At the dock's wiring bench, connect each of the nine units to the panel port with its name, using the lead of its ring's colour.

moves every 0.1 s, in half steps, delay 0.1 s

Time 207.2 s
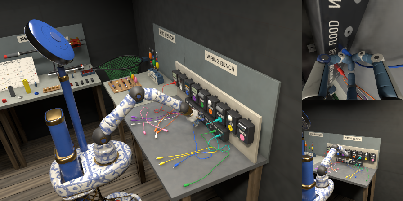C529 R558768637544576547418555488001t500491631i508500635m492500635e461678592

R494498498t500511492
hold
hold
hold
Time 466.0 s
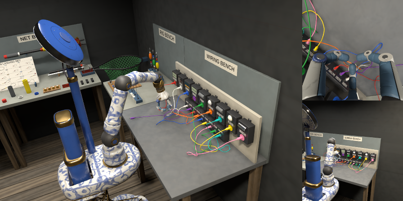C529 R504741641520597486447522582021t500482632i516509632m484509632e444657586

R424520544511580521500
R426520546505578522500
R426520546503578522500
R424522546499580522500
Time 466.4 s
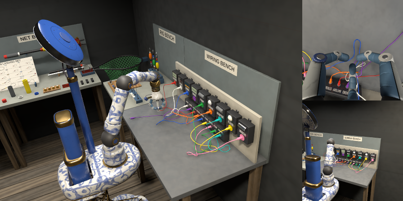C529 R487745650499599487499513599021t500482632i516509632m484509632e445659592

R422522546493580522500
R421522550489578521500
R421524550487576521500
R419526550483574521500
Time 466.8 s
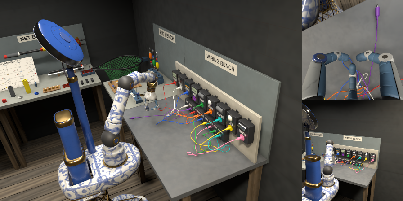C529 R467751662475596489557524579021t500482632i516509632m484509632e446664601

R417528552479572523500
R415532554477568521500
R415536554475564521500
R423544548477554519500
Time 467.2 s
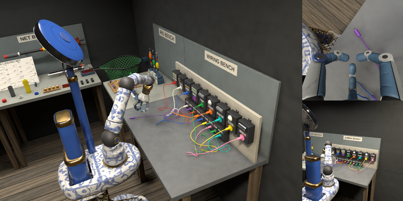C529 R451756672458590490580542543021t500482632i516509632m484509632e446668608

R438552541479546515500
R463548526485530509500
R486538509
R498522502500504502500
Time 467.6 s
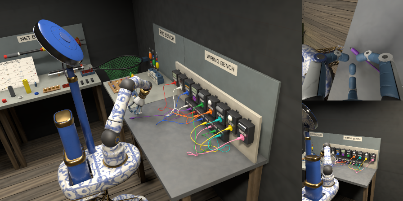C529 R440767679448585491584553513021t500482632i516509632m484509632e446676617

hold
hold
R500500500
hold
R498506500
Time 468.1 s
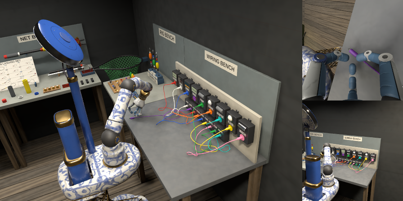C529 R440768679447585492584553512021t500482632i516509632m484509632e447676617

R498514498500498500500
R498522498
R498530498500498500500
R498528498
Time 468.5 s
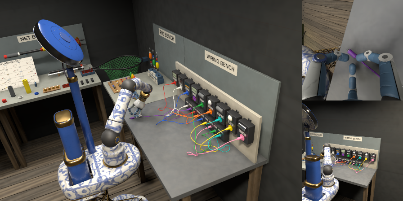C529 R439772679447585491583553513021t500482632i516509632m484509632e447678618

R500524500
R500518500
R500510500
R500504500
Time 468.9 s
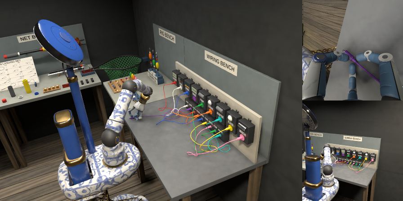C529 R439776679447585491583553514020t500482632i516509632m484509632e448680620

hold
hold
R500498498m501501501
hold
R500500498
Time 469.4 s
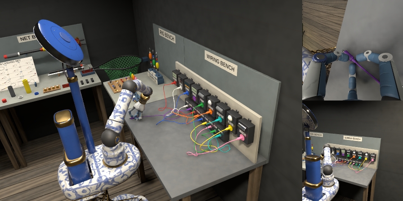C529 R439776678447585491584553514020t500482632i516509632m484509632e448680619

R498504498
hold
R498504500m499500500
hold
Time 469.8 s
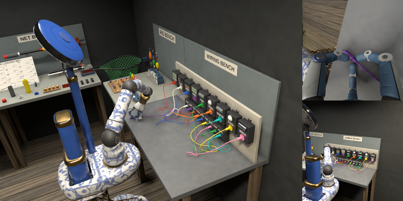C529 R439776678448585491584553514019t500482632i516509632m485509632e448680619

hold
Ri496498501m503498501
hold
Rm504498500
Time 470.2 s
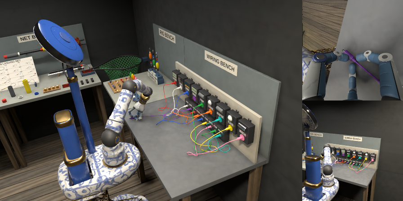C529 R439776678448585491584553514019t500482632i515508632m485508632e448680619

Ri495498500m505498500
Ri495498500m505498500
Ri495498500
Ri500500499m505498500
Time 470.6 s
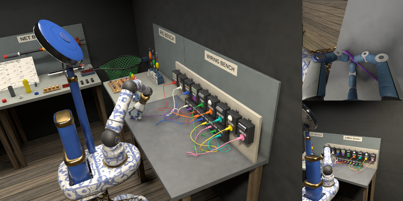C529 R439777678447585491584553514012t500482632i511506633m490505633e448680619

Rt500503499i495498496m504498497
Rt500504499i494497496m505497496
hold
hold
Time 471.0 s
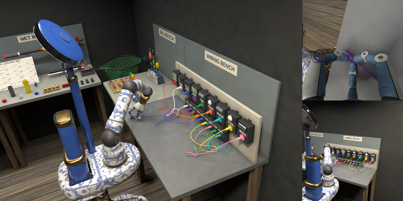C529 R439777678447585491583553514009t500484631i510505633m491504633e448680619

hold
R500490500
R502474498500502498500
R514448497496512494500t500502499i493497496m506498496
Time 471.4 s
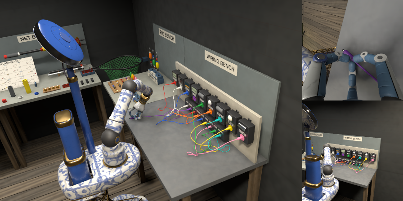C529 R439775678447585491584553513007t500485631i509504633m491503633e447678618

R528428493493526490500t500503499m507498496
R547426486489546483500i492497495m508497495
R563432481485562479500t500503499i491496494m509497494
R573444478487572479500t500503499i490496493m510496493
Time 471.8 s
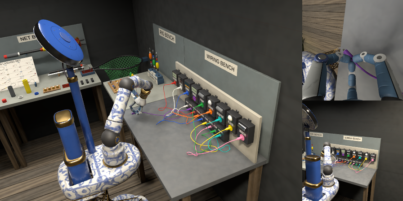C529 R447761676455589499589545488005t500487630i509504633m491503633e443669610

R577456476489576479500t500504499m511496493
R577464476493578482500t500503499i489496492m512496492
R577468476497580484500t500503499i488496491m513496491
R575474476501580488500t500503499i487495491m514496491
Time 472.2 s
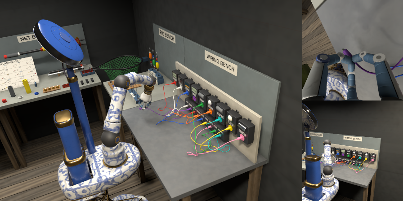C529 R464752672472595514572531437003t500490629i509502633m491501633e438661600

R573476476502580492500i486495490m514495490
R573478476506580496500t500504498i485495489m515495489
R573480474510582499500t500505497i484494488m516495488
R573480474516582501500m517494487
